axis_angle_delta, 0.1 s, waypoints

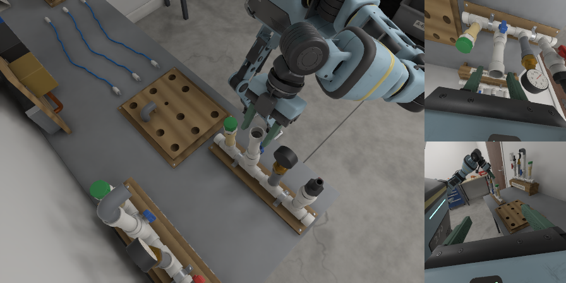R 392 -230 1147, 20 96 -18, 98 -21 -1, 110. L 517 408 1099, 44 4 -90, -10 100 0, 52. Base. Camera 754 592 1637, -24 -38 -89, -79 61 -5

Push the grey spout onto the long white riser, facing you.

right position: 0.0 0.0 0.0
left position: 0.6 -4.5 3.1; rotation: 0.02 1.00 0.02 0.5
base: 0.0 0.0 0.0
